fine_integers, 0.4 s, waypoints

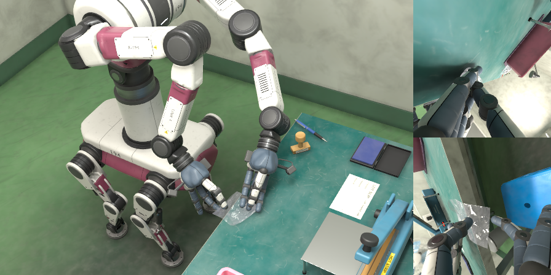R 561 -299 -8, 76 -12 -64, -62 19 -76, 34, tips 0 -27 145, 23 103 129, 0 25 147, -23 102 129. L 659 -273 38, 13 -84 -53, 53 -39 75, 0, tips 0 -17 145, 23 -9 155, 0 -25 158, -23 -10 155. Camera 1226 -1113 1268, -46 56 -69, 83 54 -12
56114,-29865,-781,-14886,19076,-8292,3369,0,-2655,14482,2303,10287,12898,0,2484,14688,-2303,10227,12890,65943,-27311,3843,20289,6750,-1943,0,0,-1667,14527,2303,-878,15528,0,-2486,15753,-2303,-954,15507

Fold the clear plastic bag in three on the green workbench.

56433,-30205,260,-15474,19943,-7218,1860,0,-1953,14498,2303,10221,12854,0,1710,14650,-2303,10263,12977,65945,-27336,3708,20298,6740,-1930,0,0,-3418,13389,2303,-897,15538,0,2616,13866,-2303,-959,15506
